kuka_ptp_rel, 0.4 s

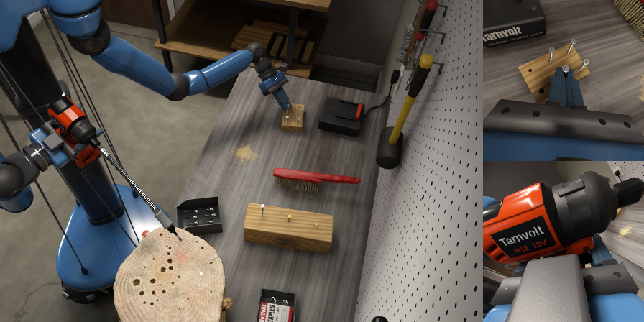R joints -22 28 122 93 -91 3, 350 137 453, -43 90 0, 76 36 -55, 65. L joints 95 29 70 46 -86 106, 195 795 67, 70 23 -67, 31 -95 0, 4. Torso joints 738. Base. Camera 1134 203 1214, -55 24 -80, 42 91 -2

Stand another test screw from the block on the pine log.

R: GRIP(63.8)
L: PTP_REL {A1 -0.09, A2 0.16, A3 1.98, A4 -0.10, A5 -1.42, A6 1.62}
L: GRIP(0.0)
